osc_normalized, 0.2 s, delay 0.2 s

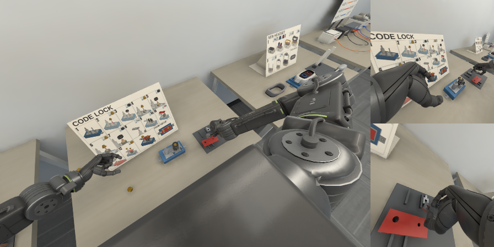R 356 -365 52, -1 -1 -100, 91 -41 0, 7, tips 15 26 91, 16 51 92, 6 38 53, -8 35 47, -18 35 43. L 374 102 194, -26 -72 -64, -94 34 0, 25, tips 13 -14 104, 13 -66 106, 5 -36 62, -9 -34 56, -18 -33 50. Base. Camera 114 -38 688, 48 -29 -82, -52 -86 0

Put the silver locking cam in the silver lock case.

[0.007, 0.085, 0.021, 0.003, -0.002, 0.270, 1.00, 0.000, 0.000, 0.000, 0.000, 0.000, 0.000, 0.000, 0.000, 0.000, 0.000, 0.000, 0.000, 0.000, 0.000, 0.000, 0.000, 0.000, 0.000, 0.000, 0.000, 0.000, 0.38, 0.000, 0.000, 0.000, 0.000, 0.000, 0.000, 0.000, 0.000, 0.000, 0.000, 0.000, 0.000, 0.000, 0.000, 0.000, 0.000, 0.000, 0.000]
